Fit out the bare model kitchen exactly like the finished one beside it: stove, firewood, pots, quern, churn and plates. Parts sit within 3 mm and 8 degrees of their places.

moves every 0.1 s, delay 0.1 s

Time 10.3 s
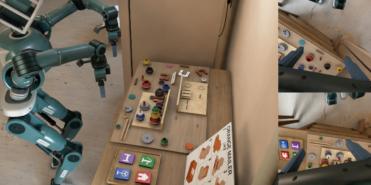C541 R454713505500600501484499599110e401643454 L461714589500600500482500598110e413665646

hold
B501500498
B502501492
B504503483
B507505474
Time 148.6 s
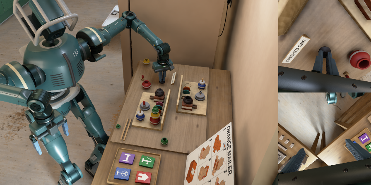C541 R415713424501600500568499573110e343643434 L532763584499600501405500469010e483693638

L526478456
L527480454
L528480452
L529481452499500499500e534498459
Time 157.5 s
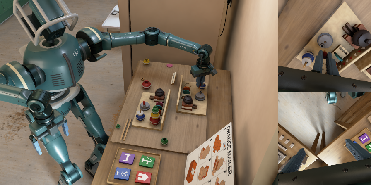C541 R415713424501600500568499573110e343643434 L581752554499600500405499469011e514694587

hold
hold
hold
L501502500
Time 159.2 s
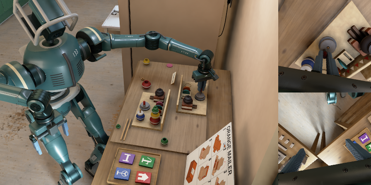C541 R415713424501600500568499573110e343643434 L582758554499600501405499468017e515697585

hold
hold
hold
hold
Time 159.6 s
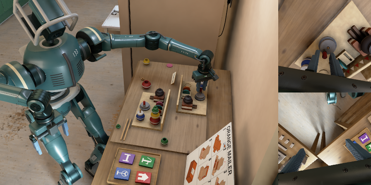C541 R415713424501600500568499573110e343643434 L582759554499600501405499468027e515697585

hold
hold
L500490500500500500529
L500481502499499500500
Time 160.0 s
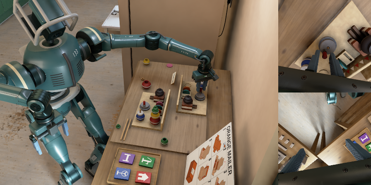C541 R415713424501600500568499573110e343643434 L582757554499600501405499468028e515696585

L494479513496496499500
L487484526493493497500
L480492541489489495500
L475498550486485493500
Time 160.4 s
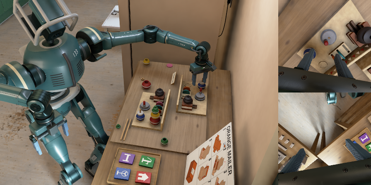C541 R415713424501600500568499573110e343643434 L576750568506599488410500456056e509694606

L472503554485484492500
L473505553485485491500
L474506554485485490500
L474507555486485489500e438495547
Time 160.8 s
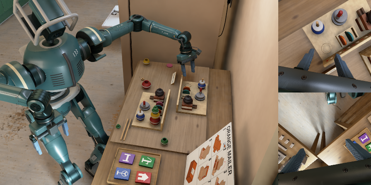C541 R415713424501600500568499573110e343643434 L566752588522593472421500438056e486692636

L474508557487484489500e437499538
L475509556488484488500e438501529
L475510557489485487500e438506522
L475512556490485487500e440516514
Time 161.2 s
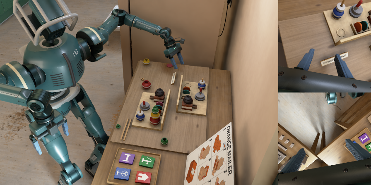C541 R415713424501600500568499573110e343643434 L553757617550579463441500420056e458693650

L478515552492486488500e448523508
L482518544494488489500e457527502
L487520530496492493500
L493517515498496496500
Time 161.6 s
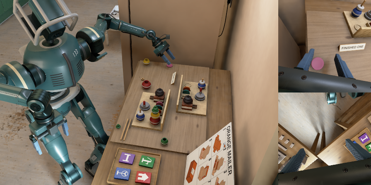C541 R415713424501600500568499573110e343643434 L546764632565568465453500412056e439704652

L498510506
hold
hold
hold
hold
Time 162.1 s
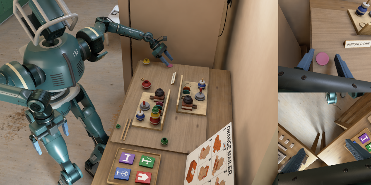C541 R415713424501600500568499573110e343643434 L546766634566567466454500411056e438706652

L500504501
L500509502499500500500
L500511501
L499511501
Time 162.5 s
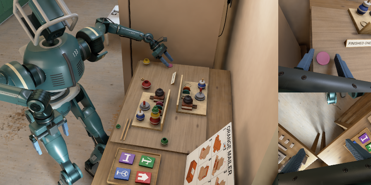C541 R415713424501600500568499573110e343643434 L546770634566567465454499411056e439709651

hold
hold
L500500500
hold
L500500500500500500480
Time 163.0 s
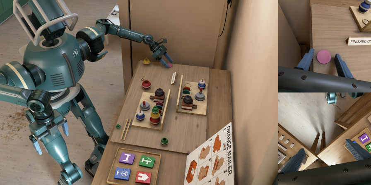C541 R415713424501600500568499573110e343643434 L546771634566567465454499411055e439709651

hold
hold
hold
hold
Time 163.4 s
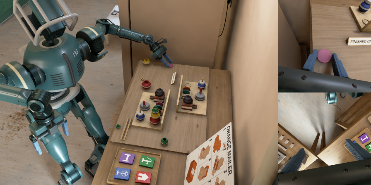C541 R415713424501600500568499573110e343643434 L546771634566567465454499411038e439709651

L500500500500500500496
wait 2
L499493498501500501500
L498486494501500502500
L492484480503499506500
Re499500500 L486487465505498509500e512446504
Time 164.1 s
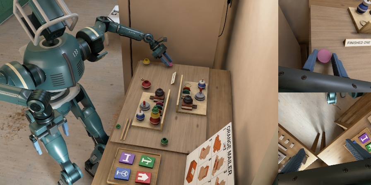C541 R415713424501600500568499573110e343643434 L544766631563570468455500411038e440700652

L482490455505498512500e521439499
L480492453505498513500e525446494
L478493451505498514500e524462492
L478492450505497514500e522482493
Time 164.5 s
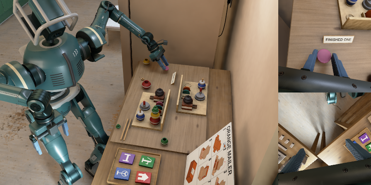C541 R415713424501600500568499573110e343643434 L534761607547585477458500409038e449678650

L479491450505496514500e523495495
L478491450506497514500e529502494
L478491451506497514500e535507492
L478491451506497514500e541513489
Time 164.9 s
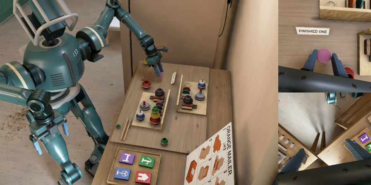C541 R415713424501600500568499573110e343642434 L524757585530595488462500407038e462678647

L478491450505497515500
L478491450505497515500
L477491449505497515500
L477491449505497515500
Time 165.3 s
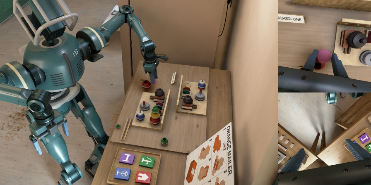C541 R415713424501600500568499573110e343643434 L514753563508600496466499406038e483687638

L477491449505497515500
L477491449505498515500
L478491448505498514500
L477492447505498515500e536520440
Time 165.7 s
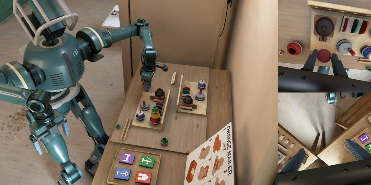C541 R415713424501600500568499573110e343643434 L505749544489599503469500405038e503700616

L477494447504498515500
L477495449504497515500
L476497448504497515500
L477498447503498515500
